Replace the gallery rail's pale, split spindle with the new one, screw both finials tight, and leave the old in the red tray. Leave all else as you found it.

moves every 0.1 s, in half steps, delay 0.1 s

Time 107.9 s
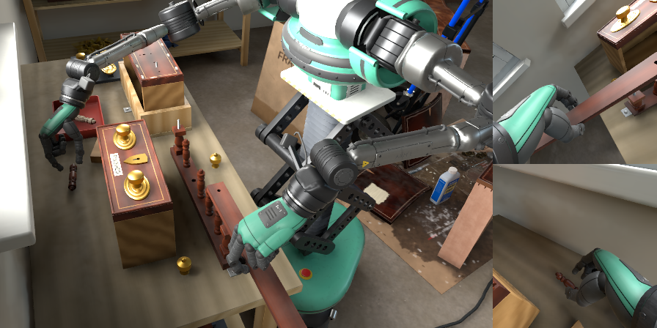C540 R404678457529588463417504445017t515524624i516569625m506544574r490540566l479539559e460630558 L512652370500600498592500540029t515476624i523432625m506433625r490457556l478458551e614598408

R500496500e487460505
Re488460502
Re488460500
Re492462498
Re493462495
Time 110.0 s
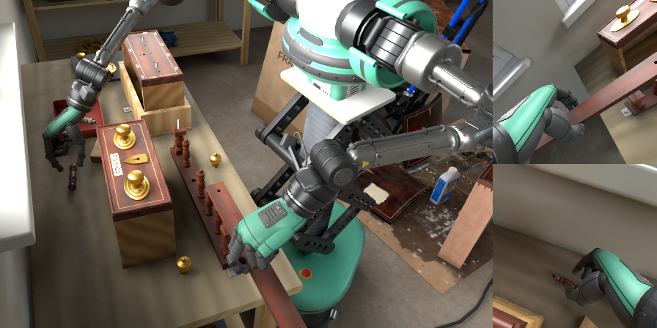C540 R405679457520592466406508466017t515524624i516569625m506544574r490540566l479539559e456600551 L512652370500600498592500540029t515476624i523432625m506433625r490457556l478458551e614598408

R500500500504514500500
R500500500503504501500e501504497
hold
hold
R503512501497500504500
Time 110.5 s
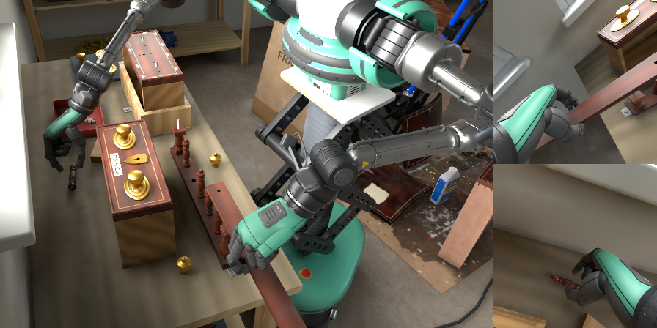C540 R404680457516594469403509476017t515524624i516569625m506544574r490540566l479539559e457601549 L512652370500600498592500540029t515476624i523432625m506433625r490457556l478458551e614598408

R507528501498500508500e499516503
R507534501497500511500e498524505
R503530501497500511500
R503524501498500508500
R503516501
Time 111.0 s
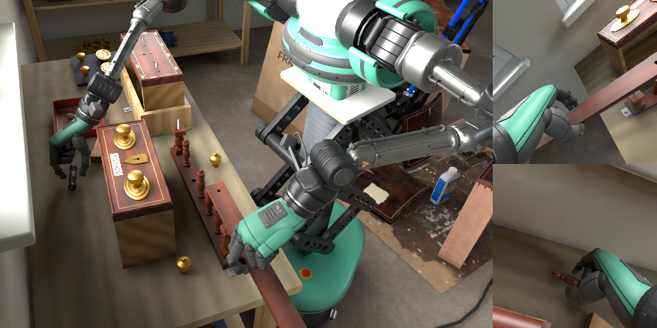C540 R405687457509594467403501476017t515524624i516569625m506544574r490540566l479539559e456605550 L512652370500600498592500540029t515476624i523432625m506433625r490457556l478458551e614598408

hold
Rt500500501
hold
Rt500503501i500496500
Rt500504500
Rt500505500i500496500
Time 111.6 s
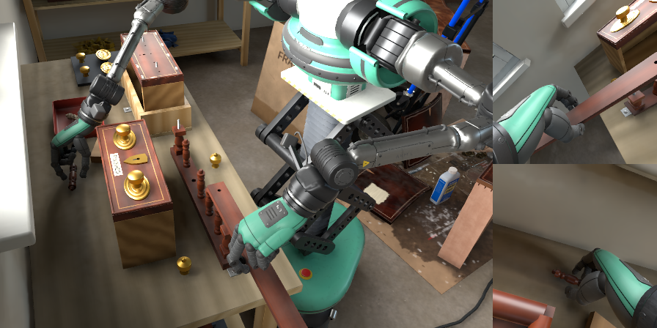C540 R405687457508594466403500476015t515526625i516568625m506544574r490540566l479539559e456605550 L513652370500600498592500540029t515476624i523432625m506433625r490457556l478458551e614598408

Rt500506500i500495500
hold
Rt500506500i500495500
Rt499507499i500495500
Rt499507499i500495500
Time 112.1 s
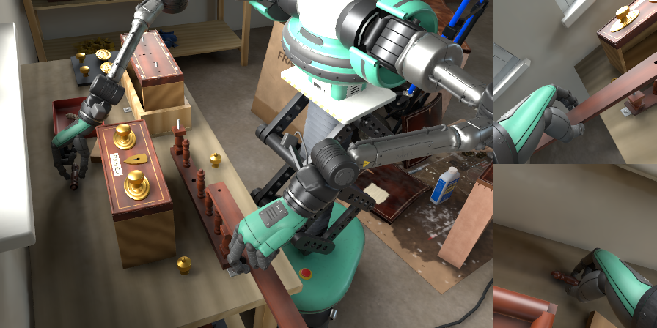C540 R406687457508594466403500476008t516530625i516561626m506544574r490540566l479539559e456605550 L513652370500600498592500540029t515476624i523432625m506433625r490457556l478458551e614598408

Rt499503499i500499500
Rt500507498i501495498m500500499r500500499
Rt500511497i502490497m500500497r500500497l500500498 Lt501479494m500510496
Rt500514496i502488496
Rm500500497r500500497l501500497
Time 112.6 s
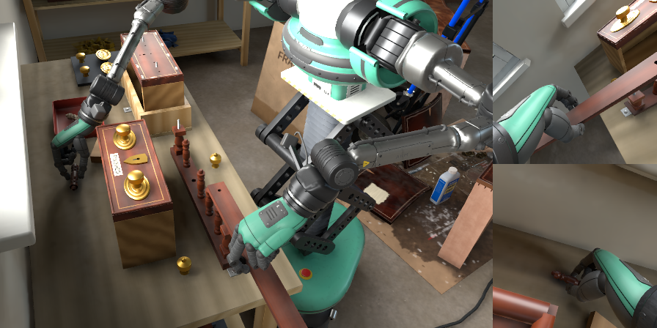C540 R406687457508594466403500476006t516531625i516560626m506544573r490540565l479539559e456605550 L513652370500600498592500540029t515476624i523432625m506433625r490457556l478458551e614598408

Rm500500497r500500497
Rm500500497l501500497
Rm500500497r500500497
hold
R498504501m500500497r499500497l500500498
R498496501
R498488501
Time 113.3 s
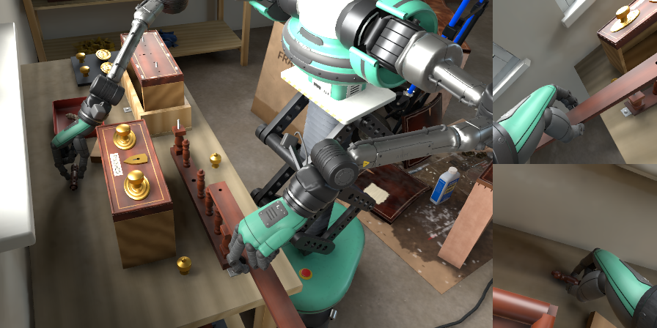C540 R405687457508594466403500476005t516532624i516559626m506544568r491540560l480539554e456605550 L513652370500600498592500540029t514476624i523432625m507432625r490457556l478458551e614598408

R500478500t500511497i501490497m500500497r500501498l500501499
R504472503503498501500t501507498i501494498
R506466510505496502500t501506499m500500499r500502500l500501500
R505470513507496501500i501494498m500500501
R502486508504496500500m500500502r500501501
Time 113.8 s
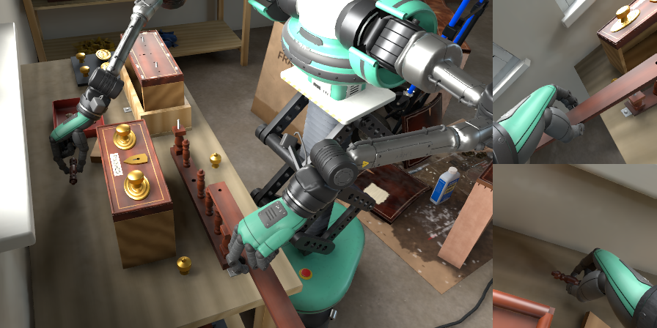C540 R406683457508594468403500476005t515532624i516560626m507544564r490541557l479540552e456602552 L512652370500600498592500540029t514476624i523432625m507432625r490457556l478458551e614598408

R501498502m500500502r500500501l500500501
hold
hold
R510478517514494504500
R520454535528486509500e500450516
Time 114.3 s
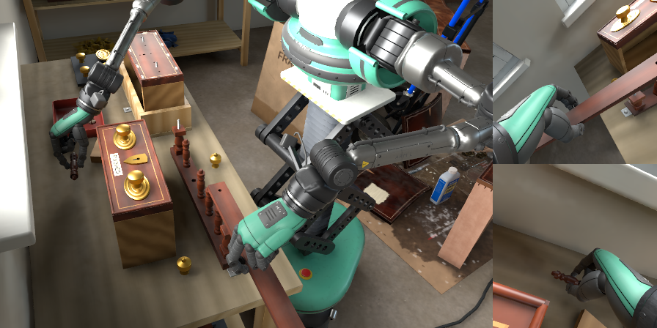C540 R406680459508595471404500473006t516531625i516560626m507544566r490542559l478540553e456600553 L512652370500600498592500540029t514476624i523432625m507432625r490457556l478458551e614598408

R531440542537482513500t501507498e503436514
R540438542541480516500t501509498i501492498e504446516
R552430540548480521500t501510497i501491497m500500499r500501499l500501499e509446511
R563424538555476524500t501510497i502490497m500500498r500501498
R575422531555466529500t501511497i502488496l500501498
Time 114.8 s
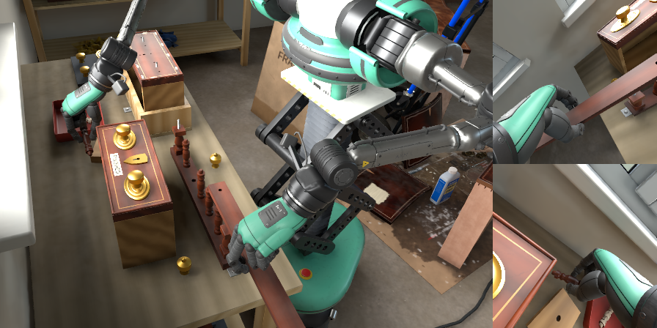C540 R413667469500600499408499461005t516532625i516560626m507544566r490542559l478540553e457587557 L512652370500600498592500540029t514476624i523432625m507432625r490457556l478458551e614598408

R585428525551454533500t501512497i502487496m500501498r500501498
R593438519543434536500e525434511
R598448511535418533500i502488496e522440531
R597462505524408530500t501513496m500500499e508470555
R594472500514402529500e497496573
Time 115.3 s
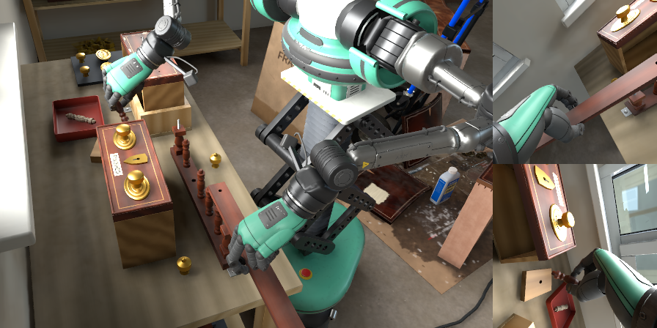C540 R433648477461586532435499424005t516532625i516559626m507545564r490543556l478542551e462569560 L512653370500600498592500540029t514476624i523432625m507432625r490457556l478458551e614598408

R592482496508400530500e496504575 Lt503479494
R593488489502404531500e499508563
R593502478497418531500e494514533
R585516468494436531500
R572530457491460528500
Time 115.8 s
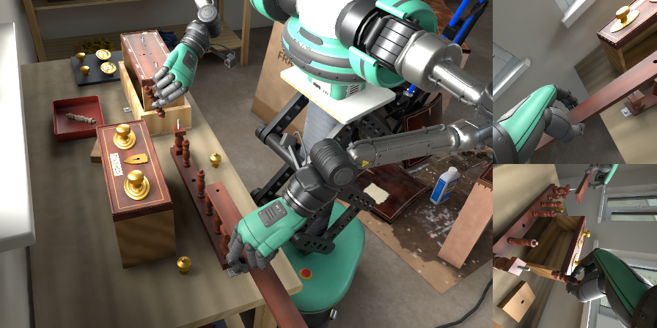C540 R456642474427567488516499401005t516532625i516559626m507545563r490543556l478542551e462570575 L512652370500600498592500539029t515476624i523432625m507432625r490457556l478458551e614598408

R564540450489478525500
R560548448488488523500
R554548449487494521500t501510497i501490496e498556394 Le500498500
R544548459489496518500t501509498i501491497e505550410
R531548473491498512500t501508498i501492497e507550434
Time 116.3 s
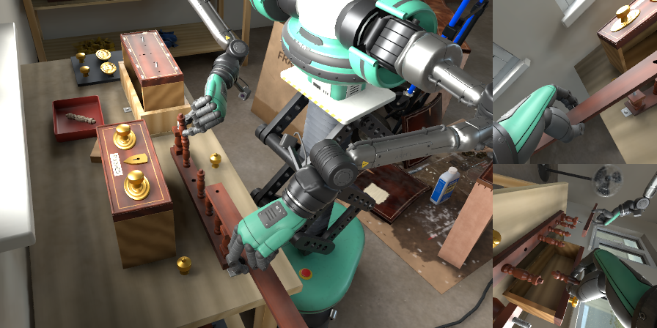C540 R475652459419544461543499410005t516532625i516559626m507545563r490543556l478542551e458583554 L512652370501600498592500540029t516476624i523432625m507432625r490457556l478458551e614598408

R515548487495500507500t501506498i501494498m500500501r499499501e507544455
R506544494m500499502l501499501
R502546499m500499503r500499502l501499502
R502540499500498500500
R500526500 Lt501479494
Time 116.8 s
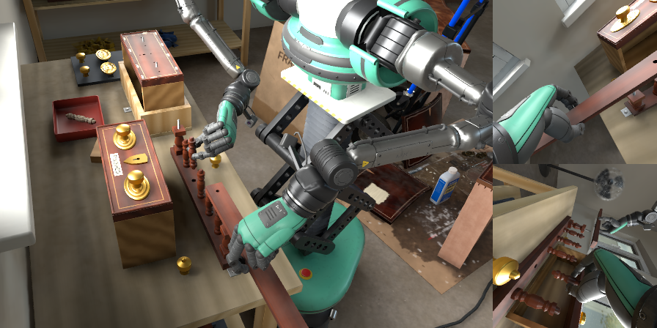C540 R480664455417537459543498410005t516532624i516560625m507544565r490542557l478541552e459594543 L512652370500600498592500540029t516476624i523432625m507432625r490457556l478458551e614597408

hold
hold
hold
hold
R501508502502502503500
R503516501504504507500
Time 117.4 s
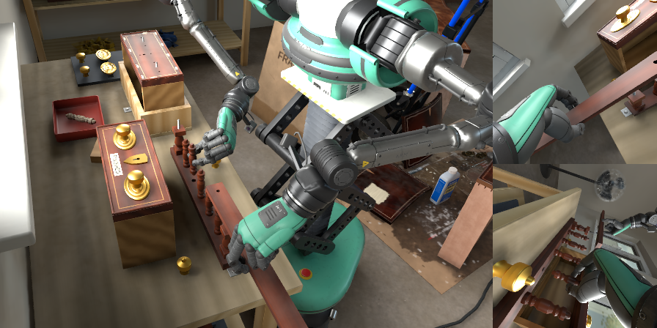C540 R480668454417537459544498410005t516532624i516560625m507544566r490542558l479541553e459597542 L512652370500600498592500540029t515476624i523432625m507432625r490457556l478458551e614597408

R503518501503504505500
R503516501
R500514500e495524507
R498510501e493526513
R498508501
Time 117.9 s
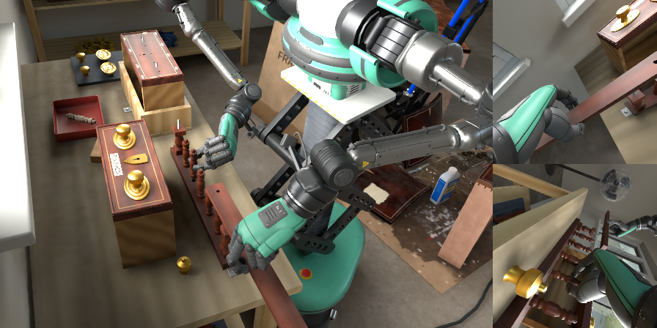C540 R480672454415535461542501409005t516532624i516560625m507544566r490542559l479541553e460601540 L512652370500600498592500540029t515476624i523432625m507432625r490457556l478458551e614597408

R501508502
R503510501
R500508500
hold
hold
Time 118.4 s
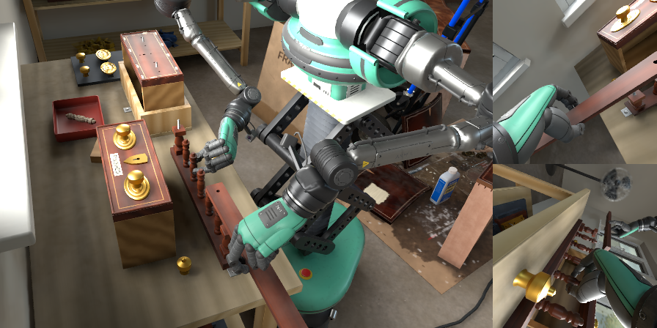C540 R480674454415535461542501409005t516532624i516560625m507544566r490542559l479541553e460604541 L512652370500600498592500540029t515476624i523432625m507432625r490457556l478458551e614597408

hold
R501504502
R501508502t500505499i501495499m500500501r500500501 Lt500479494
Rt500502500i500498500r500500501
R500500500t500499500i500501500m500500499r500500499
Rt501499500m500500499r500500499
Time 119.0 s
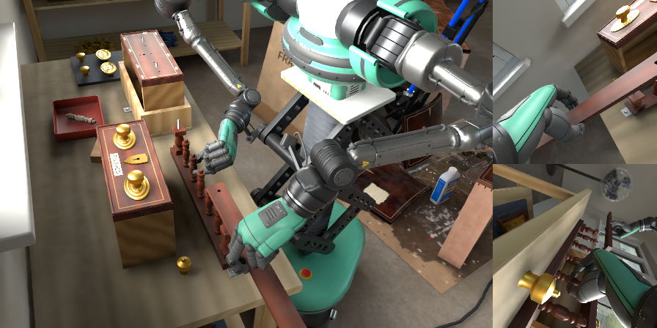C540 R480676455415535461542501409006t515531625i516560626m507544566r490542559l479541553e460605540 L512652370500600498592500540029t514476624i523432625m507432625r490457556l478458551e614597408

Rt501498500i500502500
Rt501498500i500503500
Rt500495500i499506500m500500502r500500501l500500501
R507498505t499492500i499510500m500499505r500499504
R517498509r500499505l500499502
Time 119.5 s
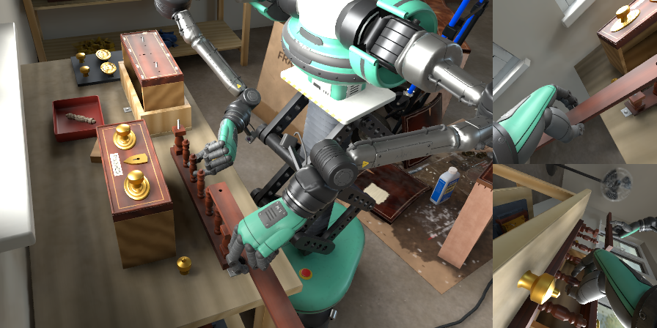C540 R480676454415535461542501409010t516529625i516563626m507544565r490542558l479541553e460605540 L512652370500600498592500540029t514476624i523432625m507432625r490457556l478458551e614597408

R521496509i500505500m499500505r500499505
R522490511502502499500r500499503l500500502
R528478514502508492500r500500502l500500502
R533464518505514484500m500500502r500500502e503488494
R535444522508526470500m500500502l500500502e498482501
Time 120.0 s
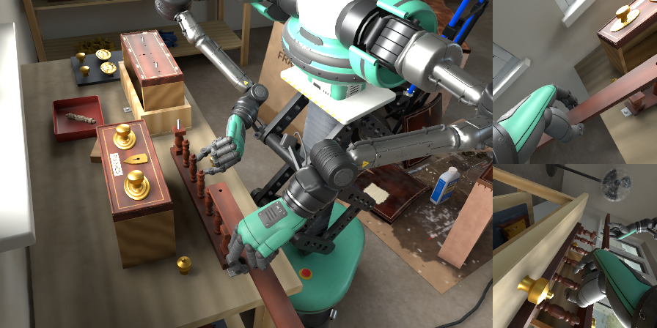C540 R486673457415538464540501408022t515521625i515572626m506543572r490540565l478540556e460606540 L512652370500600498592500540029t514476624i523432625m507432625r490457556l478458551e614597408

R532426524510540457500e499484503
R525428525509552451500l500500502e503498496
R519442521506564449500l501499502e507516484 Lt503479494
R510462517499574450500e512534477
R499476514492580454500e515542478
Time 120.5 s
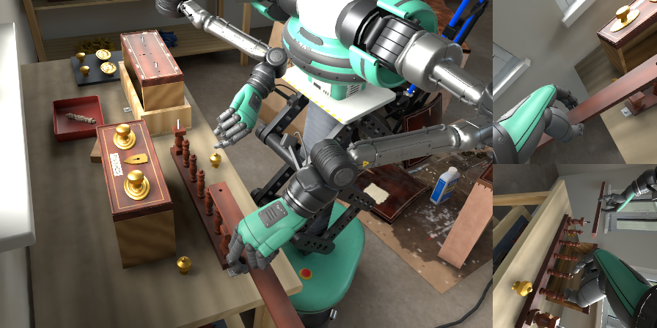C540 R494658465429570499501499400022t515521625i515573626m506543574r490540566l478540559e460604539 L512652370500600498592500540029t514476624i523432625m507432625r490457556l478458551e614597408

R493490516486584459500e512528480
R491496517482584464500e506488483
R491498517477584467500e501452490
R489496518470584471500e501434497
R491498521467586477500e499430503
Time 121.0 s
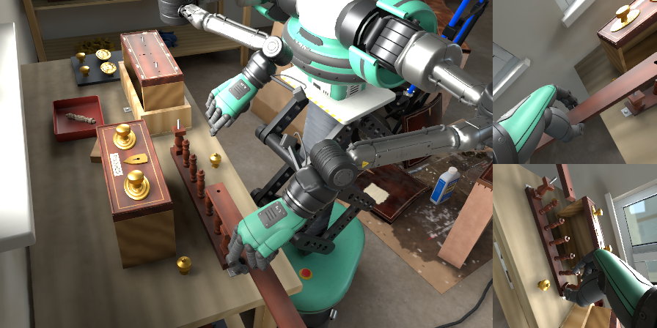C540 R494656470472593526431500428022t515521625i515573626m506543574r490540566l479539560e462605535 L512652370500600498592500540029t515476624i523432625m507432625r490457556l478458551e614597408

R491500521464584481500e503428505
R493500520463580487500e507428505
R496500521466574492500e510446501
R501500513479546496500e506474499
R500498504493516499500
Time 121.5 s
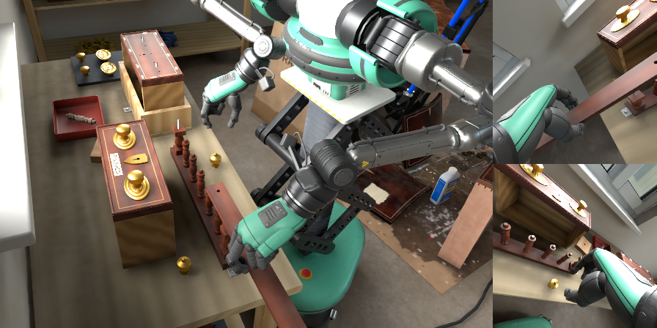C540 R493657475500600503400500494022t515521625i515573626m506543574r490540566l479539560e463588536 L512652370500600498592500540029t515476624i523432625m507432625r490457556l478458551e614597408

hold
hold
hold
Rt500497501i500505501m500500505
Rt500487502i502516502m499502521
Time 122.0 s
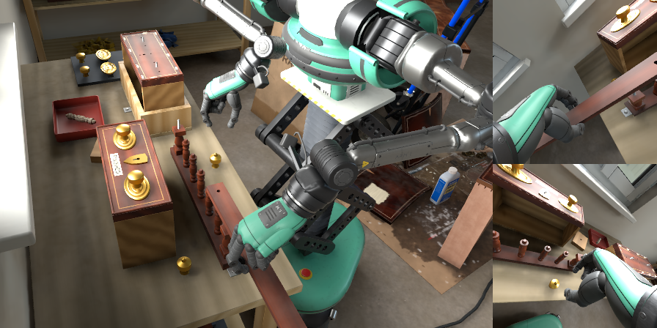C540 R493656475500600500400500502022t515521625i515573626m506543574r490540566l479539560e463587536 L512652370500600498592500540029t515476624i523432625m507432625r490457556l478458551e614598408

Rt500475500i505526500m498522542
Rt500472498i505524498m498555545
Rt500479497i507518497m500555529
Rm502542509
Rm502518500
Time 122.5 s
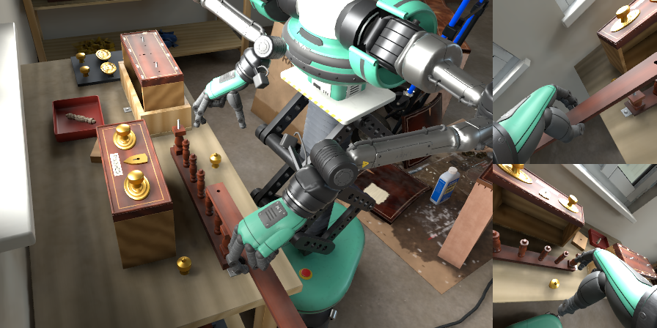C540 R493656475500600500400500501094t515490624i522604625m504594626r490540566l479539560e463587536 L512652370500600498592500540029t515476624i523432625m507432625r490457556l478458551e614598408

hold
L498498505
L492498523
R501506502t500507501i500494501m500498500 L483498544
R509536504t500512501i500488501m500492500 L474498565
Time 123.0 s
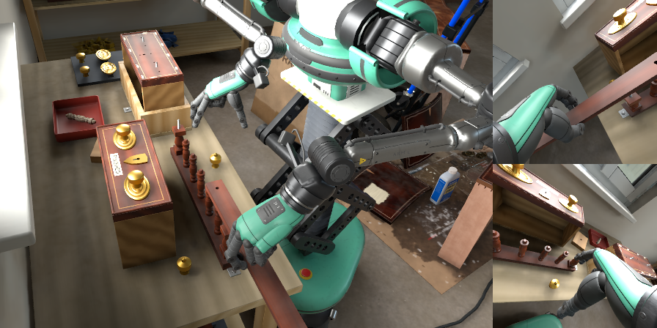C540 R493656475500600500400500502096t515488623i524606624m506606626r490540566l479539560e463587536 L511652373500600498592500540029t515476624i523432625m507432625r490457556l478458551e614598408

R518568508t500515501i500485501m500489500 L468498578
R523584508t500513500i500488500m500489500 L465498584
R520580507t500512500i500488500m500488500 L465498584503500501500
R512548505t500514500i500488500m500488500 L465498584
Rt500515500i500488500m500488500 L466498586
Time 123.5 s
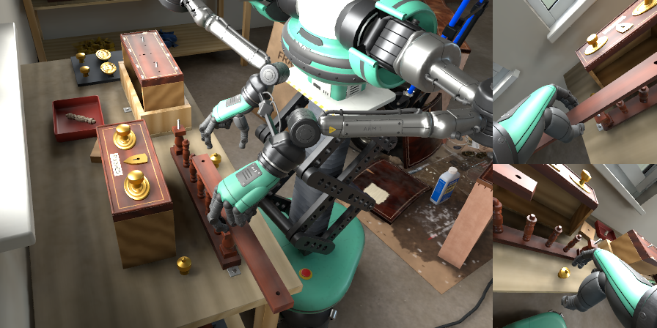C540 R497674477500600500400500502064t515509624i524585625m506590626r490540566l479539560e465596531 L502652394500600499592500540029t515476624i523432625m507432625r490457556l478458551e610596407

R501500502i500489500m500488500 L466498586500502500500e459476493
Rt500503500i500495500m500488500 L467500585e455472493
Rt500502500i500496500m500495500 L466498583
Rt500498500i500499500 L466498583
Rt500504499i500496499m500499499r500500499l500500499 L465498584503500501500t501479494i499510497
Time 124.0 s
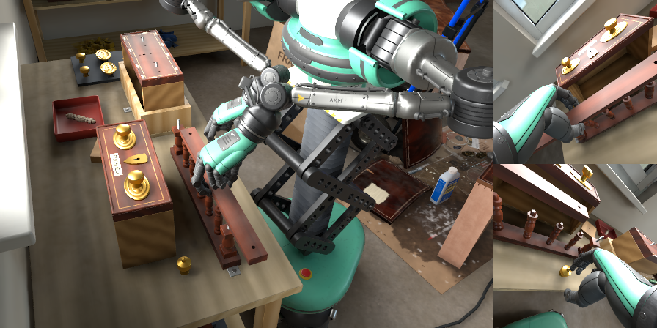C540 R498675477500600500400500502038t515520624i524573625m506574626r490540566l479539560e465597530 L493652417500600499592500539029t515476624i523432625m507432625r490457556l478458551e599590405

Rt500501500i500499500m500498500r499500500l500500499 L466500583
Rt500503500i500498500m500498500 L470498577e432478506
Rt500506499i499497500m500496499r500500498l500500498 L474498568e440474508
Rt500499500i500501500m500499500r501500500l500500501 L481504547
L489510529
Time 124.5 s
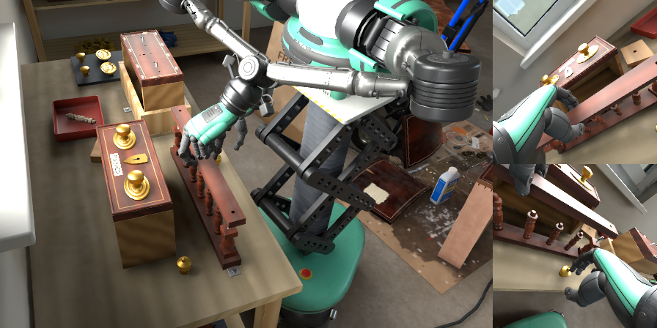C540 R498675477500600500400500501031t515525624i523569625m506571625r490540565l479539558e465597530 L485652437500600499592500539029t515476624i524432625m507432625r490457556l478458551e582584405

Rr500500501 L495506512
hold
hold
hold
L501506502
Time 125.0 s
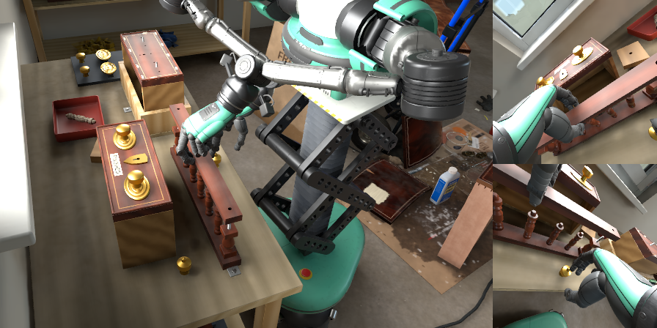C540 R498675477500600500400500501036t515521624i524572625m506572625r490540566l479539560e465597530 L484654440500600500592500539029t515476624i524432625m507432625r490457556l478458551e578584406

L501512502497498499500
L500514500
L500512500500500500500
L500514500
L501516502
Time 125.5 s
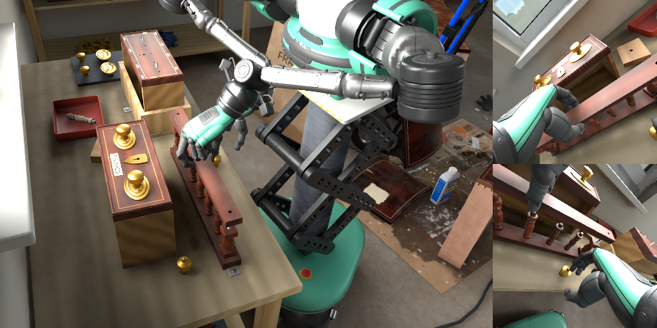C540 R498675477500600500400500501036t515521624i524572625m506572625r490540566l479539560e465597530 L484657440500600499592500540029t515476624i524432625m507432625r490457556l478458551e576585406

L501510502
L500504500
hold
hold
hold
L501508502
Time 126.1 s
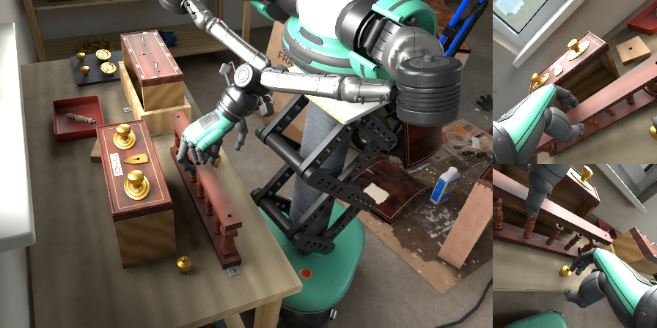C540 R498675477500600500400500501036t515521624i524572625m506572625r490540566l479539560e465597530 L484659440500600499592500540029t515476624i524432625m507432625r490457556l478458551e576586406

L501516502
L500518500
L500516500
L500512500
L500508500
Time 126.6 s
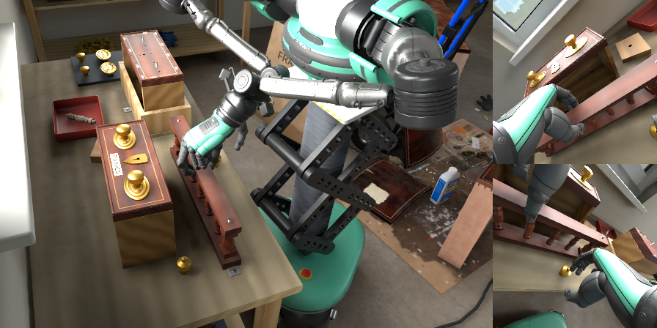C540 R498675477500600500400500501036t515521624i524572625m506572625r490540566l479539560e465597530 L484663440500600499592500540029t515476624i524432625m507432625r490457556l478458551e575588405

hold
L501500502
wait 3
Lt501489498i500505499m499505499
L500498500t500501500i500501500m500501500
Li500499500m500499500
L502496499
L503478498t500499500i500499500
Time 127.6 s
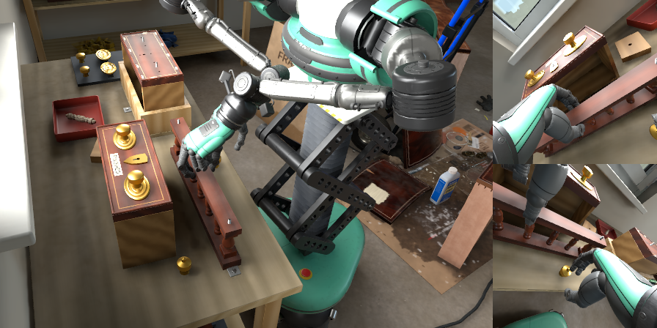C540 R498675477500600500400500501036t515521624i524572625m506572625r490540566l479539560e465597530 L484664440500600499592500540032t515478624i524432625m506431626r490457556l478458551e575589405

Re500502500 L504458491500498500500t500501500i500499500m500499500e517478502
Re500494500 L514450464500494500500t500507500i500492500m500492500r500501502l500501501
L525448438500490500500i500493500r500502504l501503503
L529448422500488500500t500505500r500501503l500501504
L527450414500486500500i500498500r500501506l500501503
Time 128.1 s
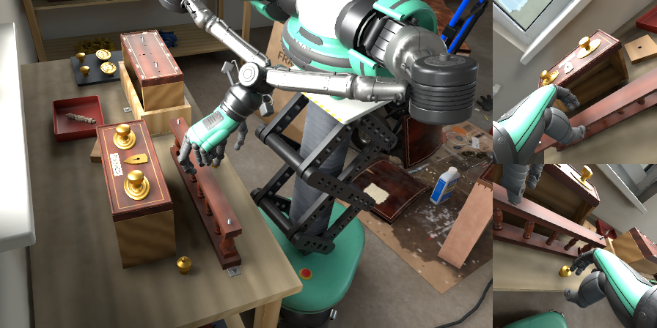C540 R498675477500600500400500501036t515521624i524572625m506572625r490540566l479539560e465596530 L486654432500600499590501543043t514483624i524425625m507424626r490458558l478459552e583586405

L516464406500484500500t501500500l501501506
R498500501500502500500t500498500i500503500m500503500 L500480402500484500500r500501505
R495500498500512500500t500495500i500505500m500505500 L478504404500484500500r500500502e493500499
R488500495500522500500 L463526410500484500500r500500502e469496499
R483500494500532500500 L456542417500486500500e451504498
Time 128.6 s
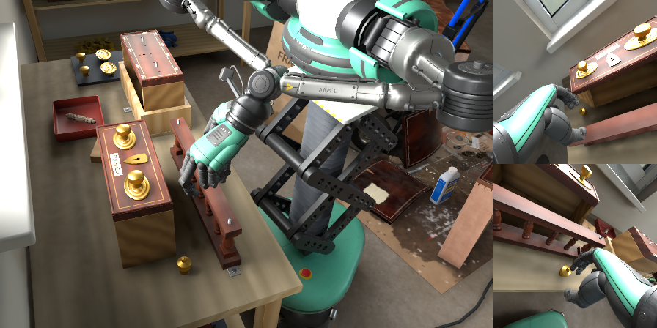C540 R497675477500600500400500505040t515519624i524575625m506574625r490540566l479539560e465597530 L489647407500600500583500556046t515484624i524423625m507422626r490460565l479461559e593587405

R480500493500538500500 L455556429500488500500e448510497
R482500492500540500500 L467576450498492501500e453520499
R483498494500538500500 L480592472498494501500e462528498
R485500494502534499500 L492594491e469528499
R488500495500526500500 L497580499
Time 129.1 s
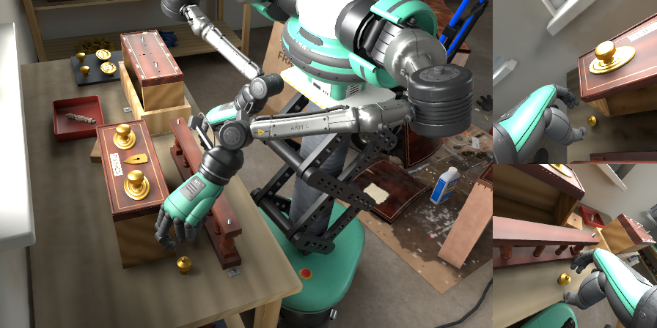C540 R492675475500600500407500538046t515516624i524577625m506577625r490540566l479539560e466601528 L479664391501600500577499564046t515484624i524423625m507422626r490460566l479461559e580591404

R492500498500514500500 L499548503
L501516502
L499500503
hold
hold
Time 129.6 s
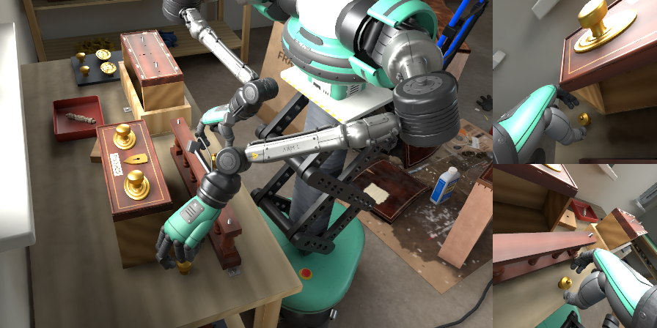C540 R491675474500600500413500549046t515516624i524577625m506577625r490540566l479539560e467602527 L479675391500600500577500564046t515484624i524423625m507422626r490460566l479461559e577595404

hold
hold
L498498501
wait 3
R502516503t500506500i500495500m500495500 L501516497t500495500i500505500m500506499
R503532505 L503534496
R502538503i500495500m500495500 L501540497i500505500m500506500
